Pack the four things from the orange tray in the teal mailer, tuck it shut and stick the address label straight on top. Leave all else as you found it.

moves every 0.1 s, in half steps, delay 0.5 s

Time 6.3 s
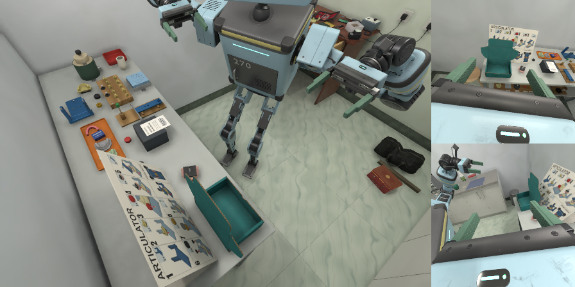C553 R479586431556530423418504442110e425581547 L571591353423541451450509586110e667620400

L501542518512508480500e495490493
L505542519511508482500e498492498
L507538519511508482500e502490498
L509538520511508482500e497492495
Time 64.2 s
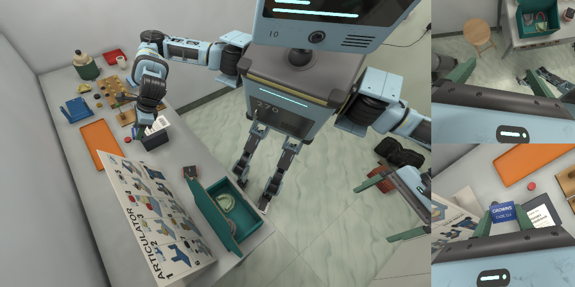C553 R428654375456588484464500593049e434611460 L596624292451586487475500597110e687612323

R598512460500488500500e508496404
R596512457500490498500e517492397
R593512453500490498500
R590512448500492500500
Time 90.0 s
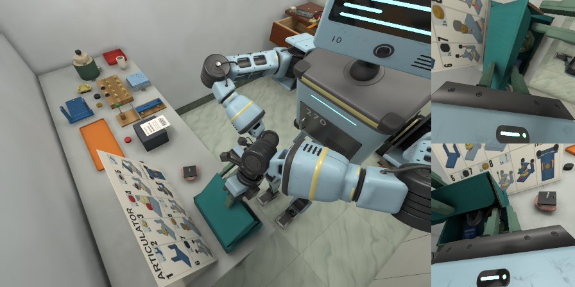C553 R506668337426542447444507583019e499610415 L515658311477596483577529557035e595586287

R465472527481506468500e503496590 L511526508484502522500
R465472527479506468500e508498588 L511526508484500522500
R467476529479506468500e512500585 L511528506484500522500
R469472527481504468500 L509528506482500521500
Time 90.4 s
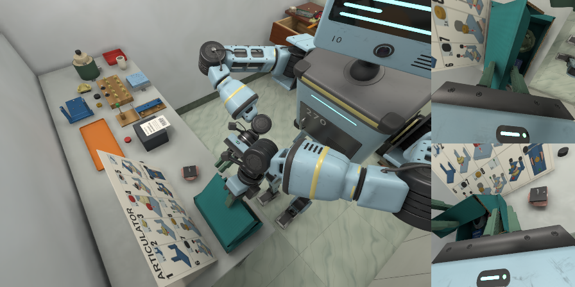C553 R501661345434550444453532583019e495607437 L516659311472594479576535555035e596584287

R467470525481504468500 L507528505482500523500
R469478525483506471500 L509532506484500522500
R472476522484506475500 L506528503484500522500
R477478518487504480500 L504526501485500520500
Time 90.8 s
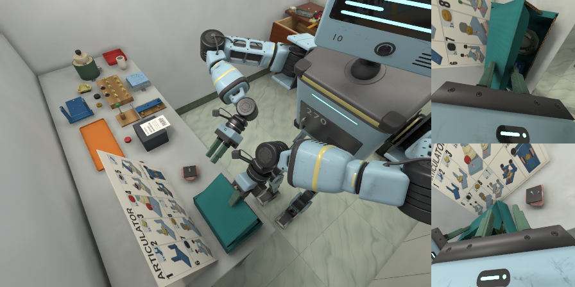C553 R494655351444556438468554578041e497606457 L518664313457585469569553549035e596581289

R482482513490502484500 L504522503490500512500
R490490509493502491500 L504512501503500494500
L506502503516500478500
L504496501521500471500
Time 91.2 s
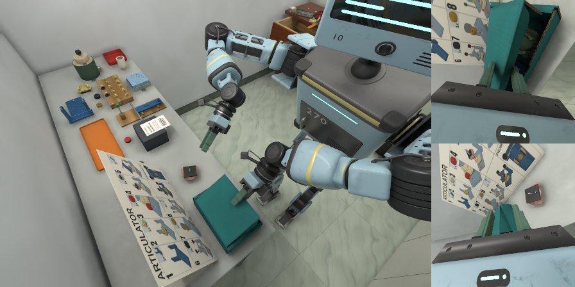C553 R488649357454557433483569570041e500607468 L520669314444573460559569542035e593583291

L504496501524500467500
L502496502523500469500
L502496502523500469507
L503498505523500469500
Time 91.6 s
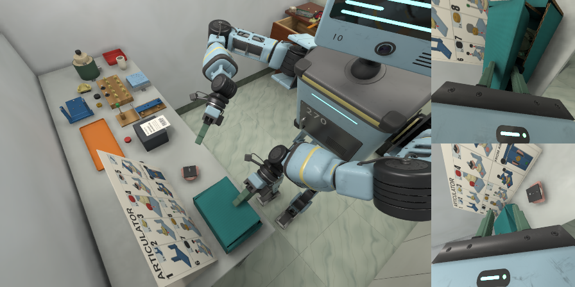C553 R485646360459557429493576565041e503607475 L521673315439566456554575538035e590587292

L505498505523500471512
L509502506521500471500
L513502508519500473510
L514508511513500480500
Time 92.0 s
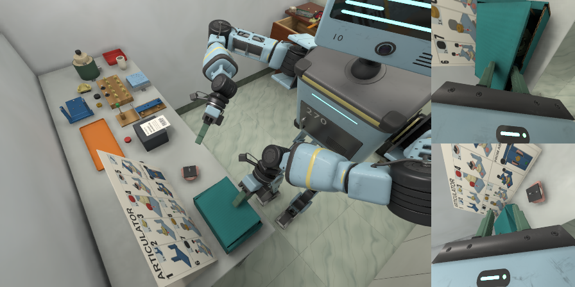C553 R485646360459557429493576565041e503607475 L521672315458586470570551550036e595584288

L512512510510500488500
L509518508505500493500
L506522503
L504524501e495506505
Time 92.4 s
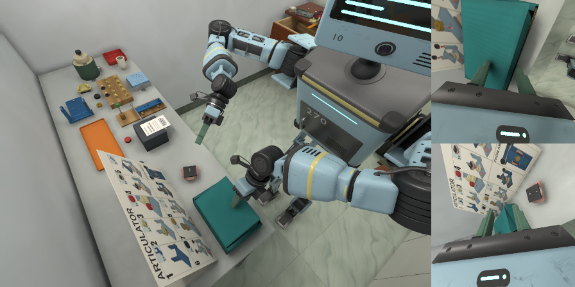C553 R485646360459557429493576565041e503607475 L523671316479597485579526556061e594589286

L502522500
L502518500
L502514498
L502512498
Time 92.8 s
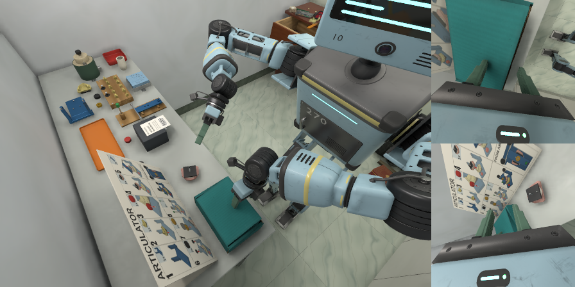C553 R485646360459557429493576565041e503607475 L525673318487599491580516558065e594591286

hold
hold
hold
R488502522498506498500 L503474496500498500500
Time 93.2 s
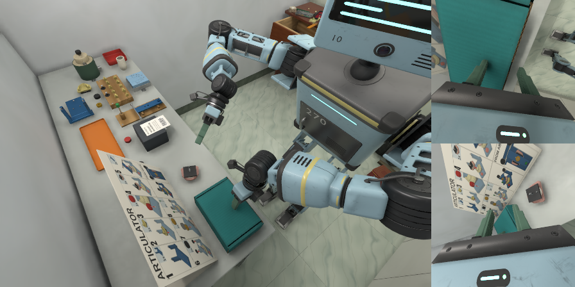C553 R485646360459557429493576565041e503608475 L525677318487599491580516557065e593592286

R478504549497512493500e521504544 L510446491502496500500
R470502568495516493500 L526434478507488505500
R464502579493520493500 L545440461512478510500
R461504585493522491500 L558456447516474515500
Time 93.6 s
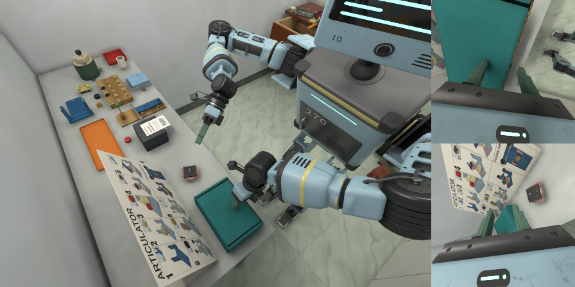C553 R485646360459557429493576565041e503608475 L525678318487599491580516557065e593593286

R459502586491522490500 L562470442516472515500e601484440
R459504590491524490500 L565474440518470515500e609490445
R458504592493524491500 L565474440518470515500e614500450
R459504590493524493500 L565474440518470515500e617508457
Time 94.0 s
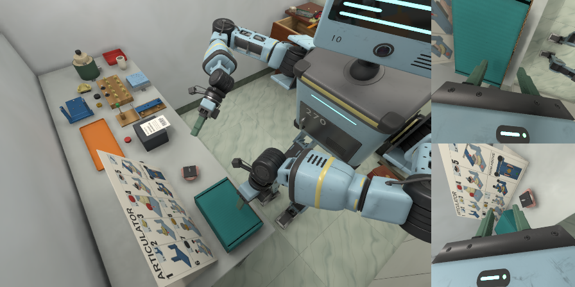C553 R479646371454557432503578563041e507609483 L530667315485599494576516563064e598588283

R459504590491524492500 L567476438518470515500
R457508590491524490500 L565476440516470515500
R455516586493524491500e546520530 L562476442516472515500
R452536569493522491500 L560476443516474513500e614550487
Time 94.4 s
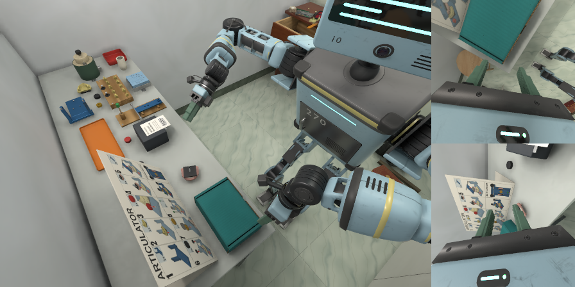C553 R471647391447556437519581556041e518614498 L543660302473596502558514580064e620584269

R450556544493522491500 L556478446514474511500
R457568517495518493500 L544482455512478510500
R466568494497510495500 L532488467509484508500
R476558486498506498500 L519492481505492505500
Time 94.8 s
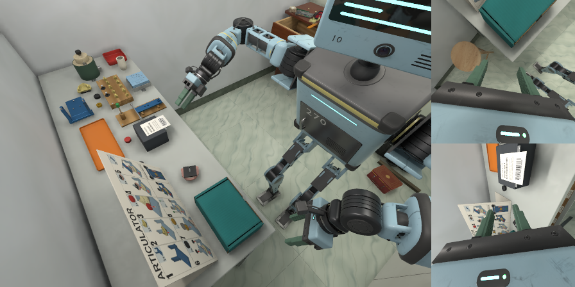C553 R462649411439556444534582546041e530618509 L557654288461592507537509593064e647587261

R484544489498506498500
R491524494
hold
hold
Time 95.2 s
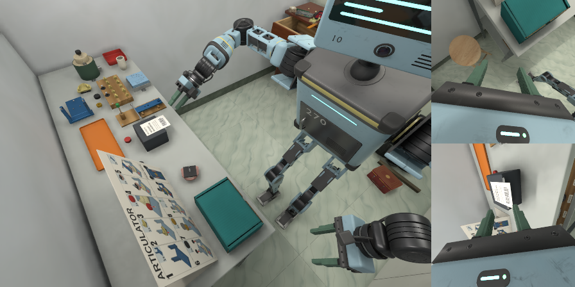C553 R452661419435557450544582536041e532619510 L568650278452587509519501598064e669597259

hold
R500500498
R498502498
R489508492
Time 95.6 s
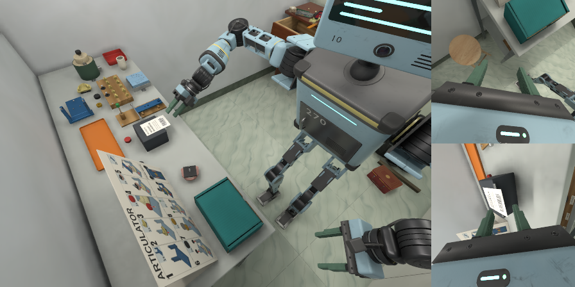C553 R449669417434558451547582534041e526618506 L570649276450586509517500598064e673599260

R478512486
R475510482
R475506482
R477502482
R482500485
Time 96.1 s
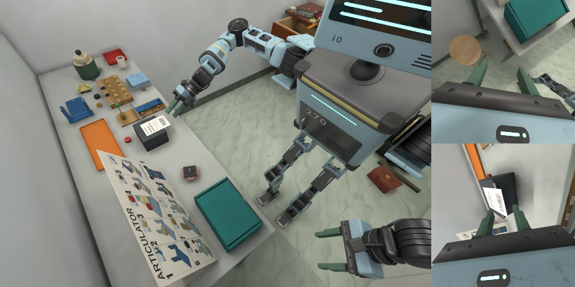C553 R448669416434558451547582534041e525618505 L570649276451586509517500598064e673599260

R491500492
R496500499
hold
R500500500500500502494
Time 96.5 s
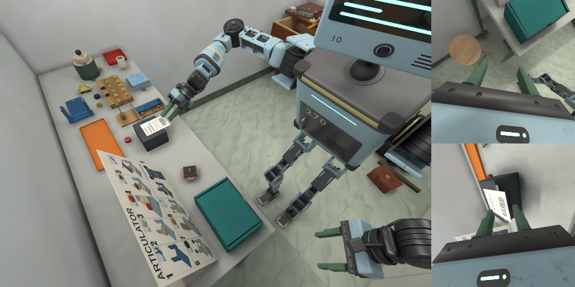C553 R443671413434558451547582534041e521617501 L570649276451586509517500598064e673599260

hold
hold
R500500500500500500494
hold
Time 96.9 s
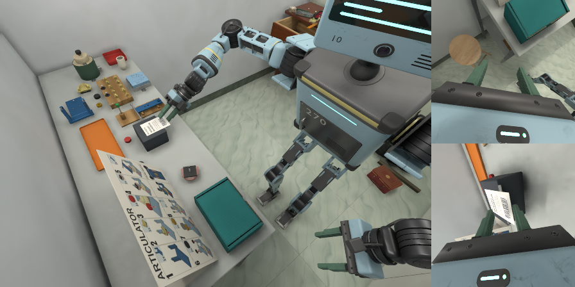C553 R441671412434558451547582534041e519617499 L570649276451586509517500598064e673599260

R500500500500500500494
hold
R500500500500500500494
hold
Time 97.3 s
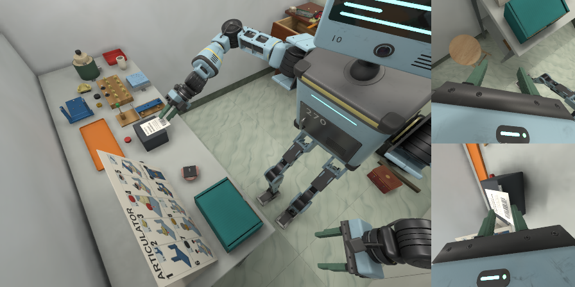C553 R441671411434557451546582534029e519617499 L570649276451586509517500598064e673599260

R500500500500500500494
hold
R500500500500500500497
hold
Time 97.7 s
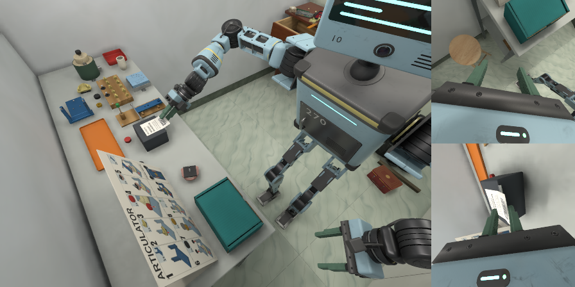C553 R441671411434557451546582534017e519617499 L570649276451586509517500598064e673599260

R500500500500500500497
hold
R502504500502500498500
hold
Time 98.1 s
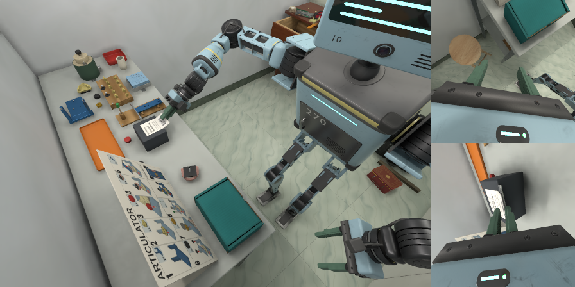C553 R441671411434557451546582534005e519617499 L570649276451586509517500598064e673599260

hold
R502488500
R500470500
R496452497
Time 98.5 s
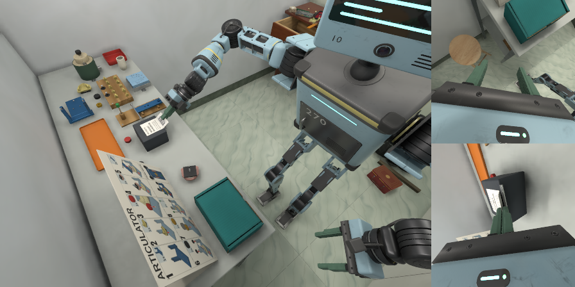C553 R441670411434557451546583533000e519617499 L570649276451586509517500598064e673599260

R495442495
R496432489500498500500
R502426478500494500500
R522434453502482500500
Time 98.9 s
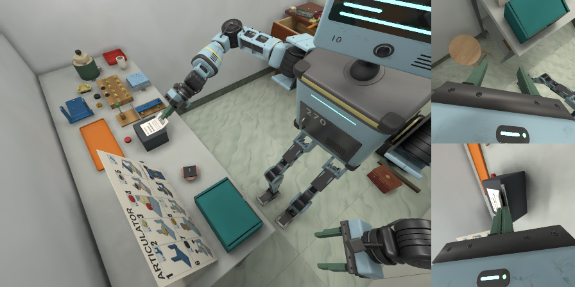C553 R441669411434557451546582534000e519617499 L570649276451586509517500598064e673599260

R544450430502472500500
R559462415502464500500e480480476 Le500500502
R564474409502460498500e475476469
R566476408502458498500e470478463
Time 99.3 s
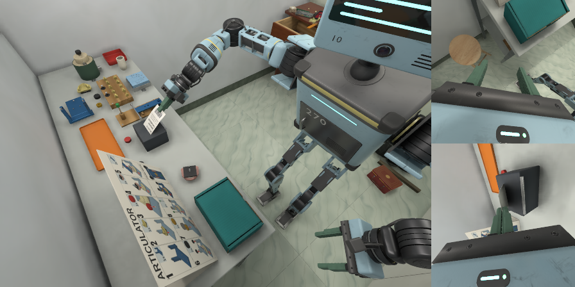C553 R440655409435557451546582535000e519615500 L570649276451586509517500598064e673599260

R566480410502460498500e471478457
R568482408502460500500e471476453
R570484408502458500500e468476446
R570492410502458498500e469478442
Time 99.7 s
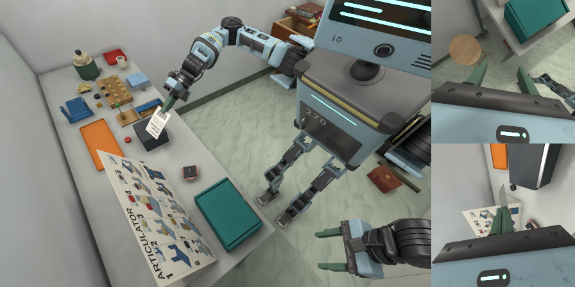C553 R452644391450559436535581547000e514611494 L570649276451586509517500598064e673599260

R568496410502458498500e468478434
R570506410502458500500
R570510410502460500500
R569516412502458498500
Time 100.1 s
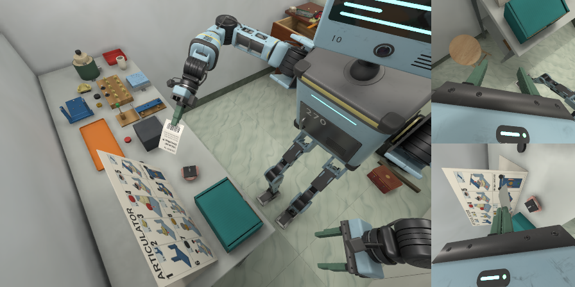C553 R465641373469560426521580556000e509607487 L570649276451587509517500598064e673599260

R569520412502458498500
R567526416502460500500
R564528419502460500500
R563528423502462500500
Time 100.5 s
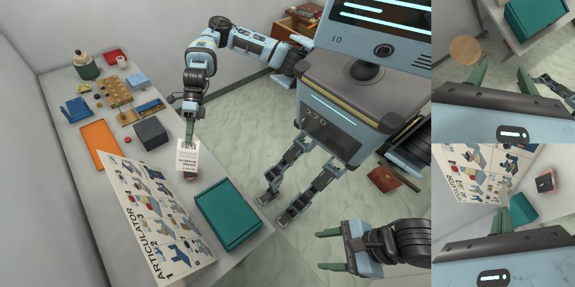C553 R479640353493562421503579561000e502603473 L570649276451586509517500598064e673599260

R559526429502466500500e497522410
R551524438500470500500e502520417
R543520446500472500500
R536518455502478500500
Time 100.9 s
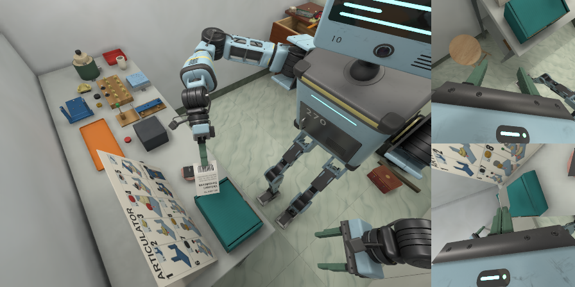C553 R494645334518563425484577561000e496605454 L570649276451586509517500598064e673599260

R530514465502484500500
R517508481500490500500
hold
hold
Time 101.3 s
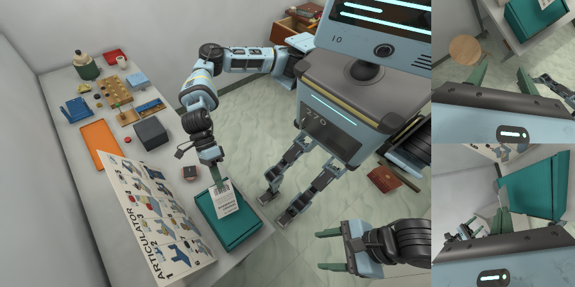C553 R506651319537564432469577556000e495611434 L570649276451586509517500598064e673599260

hold
R499510504
R499520506
R494526509
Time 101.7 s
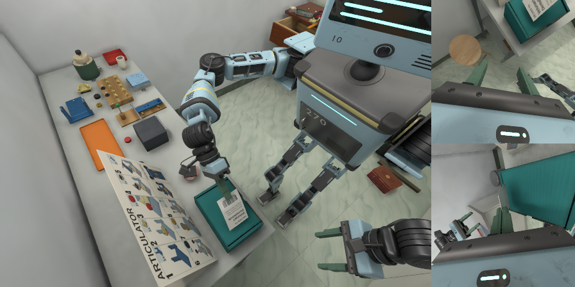C553 R511653312544564437463577553000e496614423 L570649276451586509517500598064e673599260

R492526511
R489526514
R489526516
R487526516
